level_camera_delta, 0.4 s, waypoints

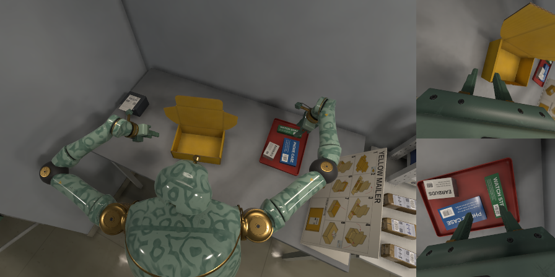R 419 928 593, -21 97 9, 41 0 91, 60. L -298 862 537, 44 84 31, 90 -42 -12, 35. Base. Camera 1029, -3 86 51, 100 4 0

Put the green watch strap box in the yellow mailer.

R500500500 L500500500 B517474529
